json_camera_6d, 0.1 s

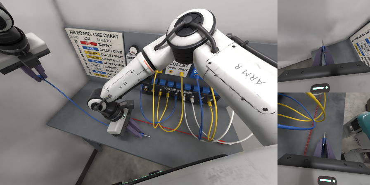R 3 196 455, 52 66 54, -23 71 -66, 14. L -403 -64 386, -44 35 83, 47 -70 55, 13. Base. Head -13 47. Camera 484, 0 -68 -73
{"right": {"position": [0.003, 0.196, 0.455], "rotation": [0.823, -0.224, -0.521, -0.226, 0.714, -0.663], "gripper": 0.014}, "left": {"position": [-0.403, -0.064, 0.386], "rotation": [-0.768, -0.625, -0.138, 0.468, -0.695, 0.546], "gripper": 0.013}, "base": [0.000, 0.000, 0.000], "head": [-0.231, 0.822]}

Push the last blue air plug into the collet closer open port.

{"right": {"position": [0.004, 0.197, 0.457], "rotation": [0.825, -0.222, -0.519, -0.225, 0.713, -0.663], "gripper": 0.000}, "left": {"position": [-0.403, -0.064, 0.386], "rotation": [-0.768, -0.625, -0.138, 0.468, -0.695, 0.546], "gripper": 0.000}, "base": [0.000, 0.000, 0.000], "head": [-0.231, 0.822]}
